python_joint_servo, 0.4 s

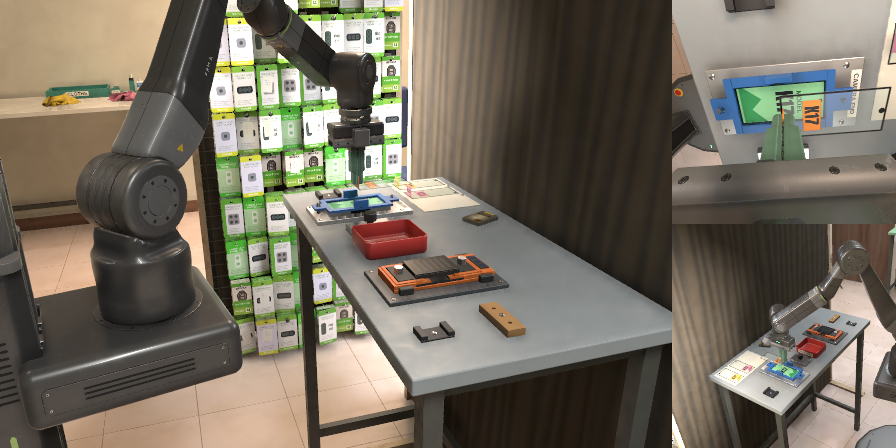R joints -30 41 81 0 58 -49, 547 205 81, 0 0 -100, 98 -18 1, 0. Torso joints 459. Base. Camera -44 -893 439, 41 84 -35, 89 -45 -3
arm.servo_j([-0.525, 0.712, 1.416, -0.007, 1.010, -0.861])
arm.gripper.move(0.000)
torso.move(0.459)
base.move(0.000, 0.000, 0.000)

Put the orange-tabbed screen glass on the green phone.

arm.servo_j([-0.606, 0.654, 1.571, -0.004, 0.918, -0.781])
base.move(0.000, 0.000, -0.001)
